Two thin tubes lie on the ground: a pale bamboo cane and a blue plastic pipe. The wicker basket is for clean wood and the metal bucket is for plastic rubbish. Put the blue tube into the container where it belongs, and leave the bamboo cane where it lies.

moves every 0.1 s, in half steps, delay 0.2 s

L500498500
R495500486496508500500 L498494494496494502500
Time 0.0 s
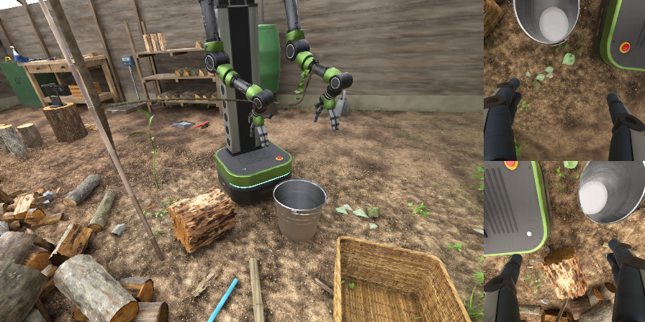C529 R512618522500600500542500409126t500425646i512574647m488574647e465524562 L602608534500600500458500591126t500575645i512426647m488426647e573520590

R487500465490520503500 L496488480491484509500
R476500430482542505500 L493476460483468517500
R464500397475562508500 L489464439478454526500
R456500371469576511500 L488448423474442532500
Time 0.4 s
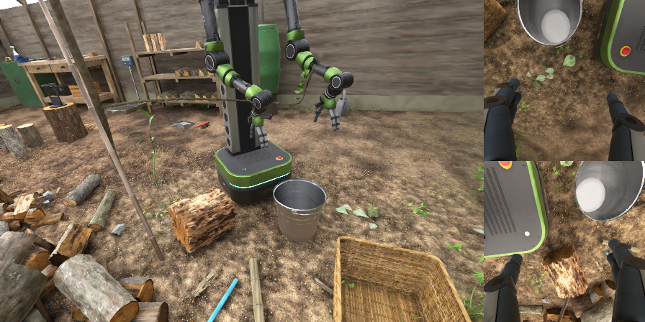C529 R510619518499600496534497406126t500425646i512574647m488574647e466524561 L602606531497600496452502588126t500575645i512426647m488426647e574520590

R449500358465584511500 L487436413475438538500
R444496352463586511500 L489422411475436544500
R442494350463588511500 L489412411478436548500
R440492350463588509500 L491400412480438552500
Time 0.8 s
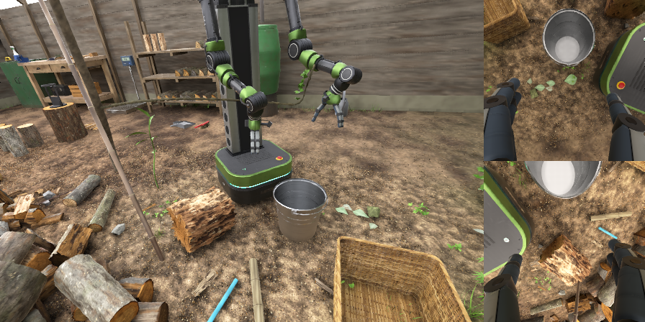C529 R503619497488598482493481402126t500425646i512574647m488574647e468523556 L599598518482596480426500568126t500575645i512426647m488426647e578519587

R440490350463588509500 L494392418482442556500
R438486350462588507500 L498382424484446557500
R436482351462588507500 L501374432487450561500
R434480353462588505500 L503368442489456563500
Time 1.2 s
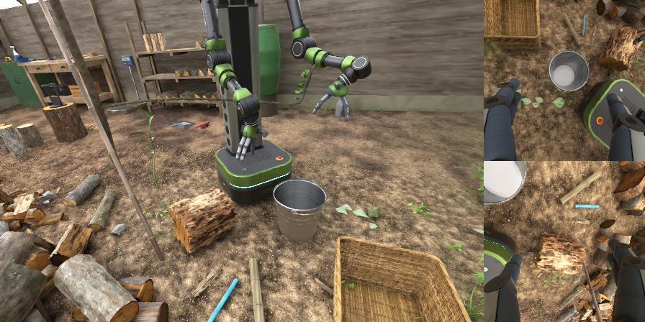C529 R492617470471591472447460425126t500425646i512574647m488574647e470521546 L598579503464585461410479539126t500575645i512426647m488426647e582518586

R432476355460586503500 L506364449489464563500
R430472357460586501500 L511360457491470563500
R429468359460586499500 L513360463491476565500
R427464361460586497500 L516358469491480565500
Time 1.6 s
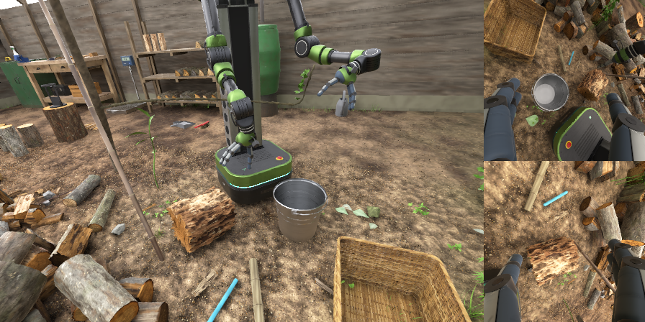C529 R483614450457586472424449460126t500425646i512574647m488574647e471517532 L598561495449570449414455523126t500575645i512426647m488426647e586516584

R425460364457586495500 L518358472491484565500
R426456373459580493500 L518366476493486563500
R429454387461574491500 L516376479493490559500
R437458409465562491500 L515394483494492551500
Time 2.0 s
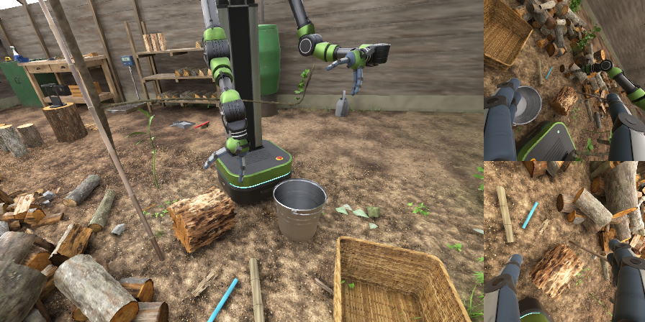C529 R471609428446581477416447510126t500425646i512574647m488574647e472509516 L601539490435548441432429518126t500575645i512426647m488426647e590514582

R448464428471548492500 L511414487493494541500
R464472453479534494500 L509440491496496528500
R480482474
R491490491494508498500 L502484500
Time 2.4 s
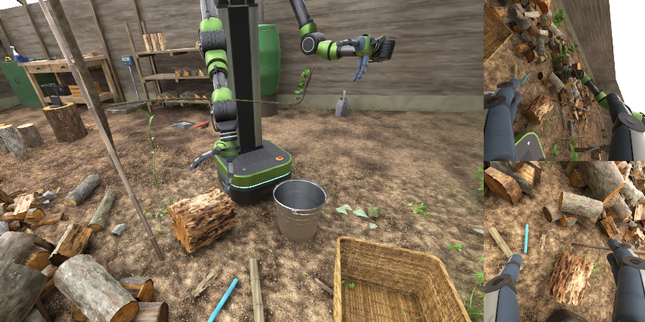C529 R462603415443580480422455542126t500425646i512574647m488574647e470500504 L603524487428530438450415517126t500575645i512426647m488426647e592513581

hold
hold
hold
hold
hold
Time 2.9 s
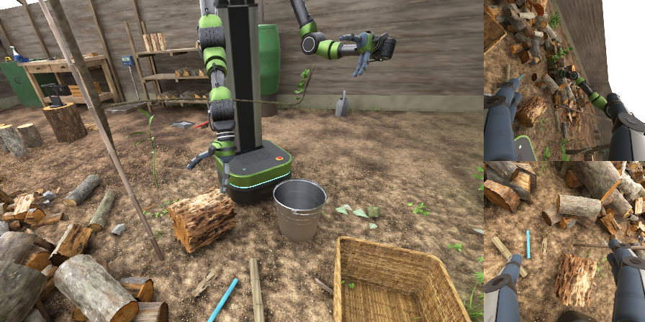C529 R461602414443580480423456546126t500425646i512574647m488574647e470499503 L603522487427527437453414518126t500575645i512426647m488426647e592513581

hold
L498498502
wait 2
L498498504
R498500504e500502498 L498502504
R498506504e500508498 L498508502e500508498
R498514504e500516498 L500516502e502516498
R498524502e500524496 L500524502e502526498
R500532502e500532496 L500534502e502534498
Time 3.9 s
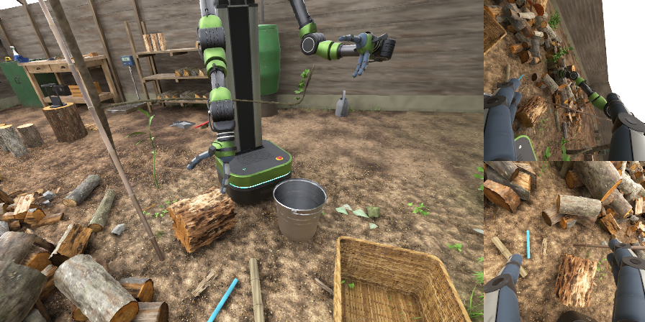C529 R461604414443580480423456546126t500425646i512574647m488574647e470501503 L603523487427527437453414518126t500575645i512426647m488426647e592514581

R500540502e502542496 L500542502e502544498
R500548502e502546494 L498550502e502550498
R500558502e503542484 L498558502e502554498
R500566502e505524463 L498566502e502558498
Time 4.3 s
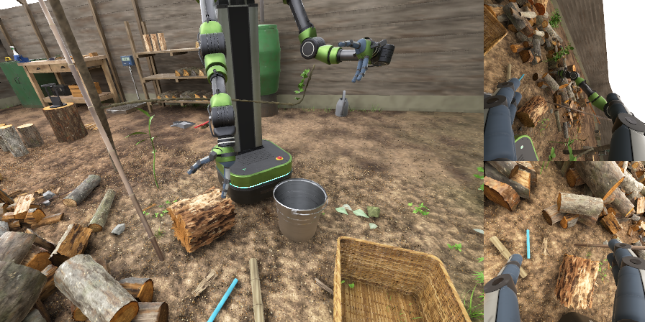C529 R461610414443580480423456546126t500425646i512574647m488574647e470507503 L603529487427527437453414518126t500575645i512426647m488426647e592521581

R500570502e504516456 L500572502e504558496
R500566502e503528466 L500570500e504560496
R498564504e503544482 L500566500e502560498
R498558502e500558496 L500560502e502562498
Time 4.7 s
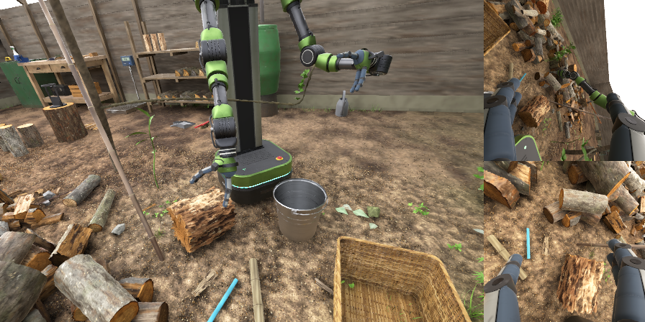C529 R461621414443580480423456546126t500425646i512574647m488574647e471511498 L603540487427527437453414518126t500575645i512426647m488426647e592530581

R498560504e500560498 L498562502e502560498
R500558502e500562500 L498560502e502560498
R500560504e500562500 L500562502e502560498
R500560502e500562500 L500560502e502560498
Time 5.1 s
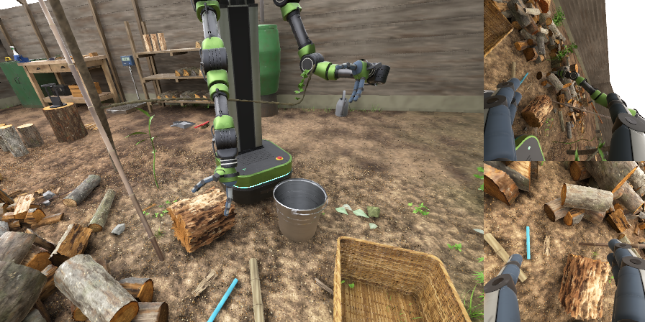C529 R461631414443580480423456546126t500425646i512574647m488574647e471520497 L603550487427527437453414518126t500575645i512426647m488426647e592540581

R500560504e500562500 L500562502e502560498
R498560504e500562500 L500562502e502560498
R498558502e500564502 L498560502e502560498
R498558502e500562500 L498560502e502560498
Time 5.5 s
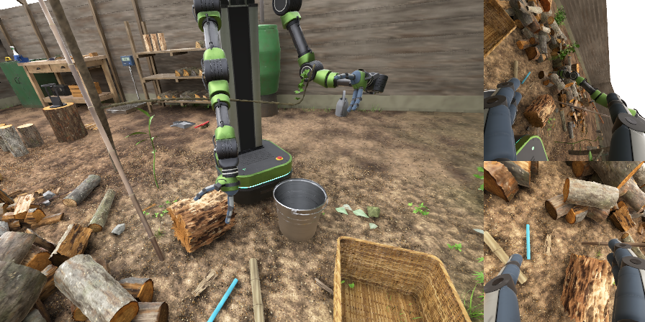C529 R461641414443580480423456546126t500425646i512574647m488574647e471530497 L603560487427527437453414518126t500575645i512426647m488426647e592550581

R500560502e500562500 L498562502e502560498
R500562502e500562500 L500564502e502560498
R500560502e500564500 L500562502e502560498
R500560502e500564502 L500562500e502562498
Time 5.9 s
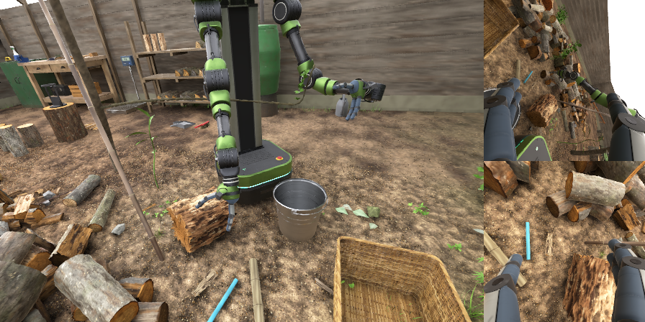C529 R461650414443580480423456546126t500425646i512574647m488574647e471540497 L603570487427527437453414518126t500575645i512426647m488426647e592560581

R500560504e500564502 L500562500e502562498
R500562504e500562500 L500562500e502560498
R500562502e500562500 L500562502e502562498
R498562502e500562500 L500562502e500562498
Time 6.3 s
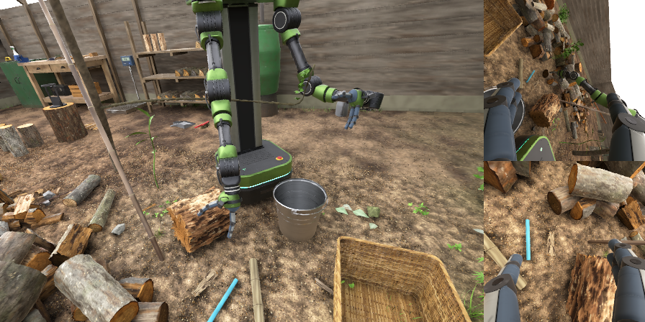C529 R461660414443580480423456546126t500425646i512574647m488574647e471550497 L603580487427527437453414518126t500575645i512426647m488426647e592570581

R498560502e500564500 L498562502e500562500
R498560502e500564502 L498562502e500562500
R500562502e500564500 L498564502e500562498
R500560502e500564500 L500562502e502562498
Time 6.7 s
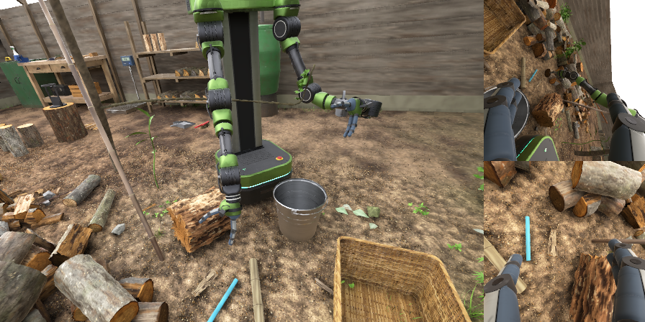C529 R461670414443580480423456546126t500425646i512574647m488574647e471560497 L603590487427527437453414518126t500575645i512426647m488426647e592580581

R500560502e500564500 L500562502e502562498
R500560502e500564500 L500562502e502562498
R500562502e500564502 L500564500e502562498
R500562502e500564502 L500564500e502562498
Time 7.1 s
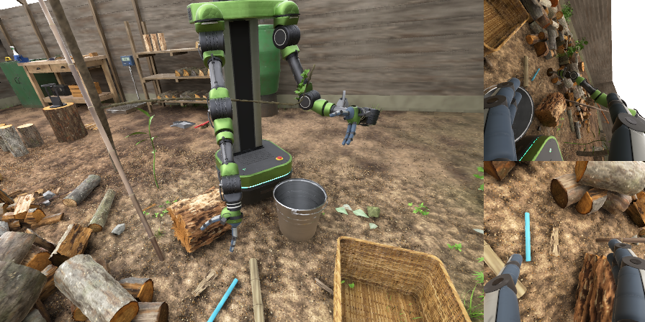C529 R461680414443580480423456546126t500425646i512574647m488574647e471570497 L603599487427527437453414518126t500575645i512426647m488426647e592590581

R500560502e500564500 L500562500e502562498
R500562502e500564500 L498562502e500562500
R498560502e500564500 L498562502e500562500
R498556502e497582518 L498558502e500562500
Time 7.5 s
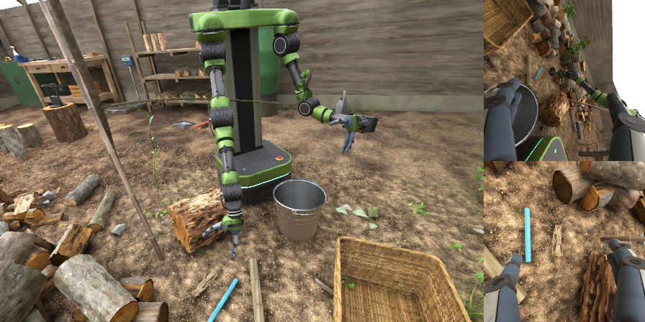C529 R461690414443580480423456546126t500425646i512574647m488574647e471580497 L603609487427527437453414518126t500575645i512426647m488426647e592600581

R498550502e495598537 L500552502e500560500
R500542504e495598543 L500542500e500556500
R500532502e496572528 L500534500e500544500
R500522502e499544512 L500524500e500530498
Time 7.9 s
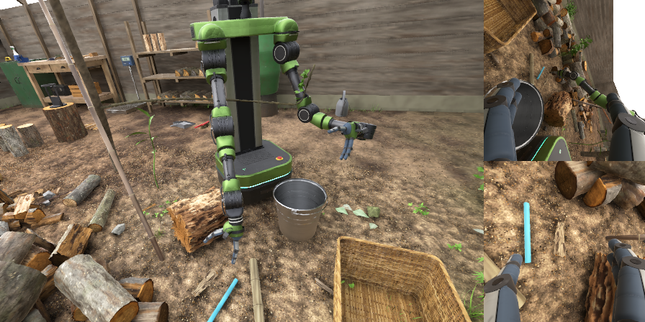C529 R461699414443580480423456546126t500425646i512574647m488574647e470594501 L603618487427527437453414518126t500575645i512426647m488426647e592609581

R500514502e500520502 L500516502e502518498
Re500506498
L500504502
hold
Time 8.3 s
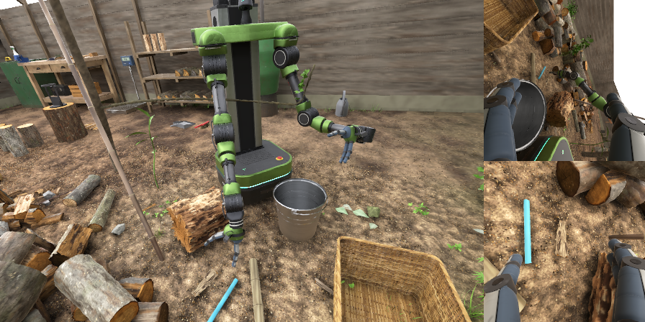C529 R461702414443580480423456546126t500425646i512574647m488574647e470600503 L603621487427527437453414518126t500575645i512426647m488426647e592613581

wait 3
R498506502e500506498 L498508502e500508500
R498520502e500520498 L498522502e500522500
R498540502e501532492 L498542502e500538500
R500558502e504522470 L500558500e502550498
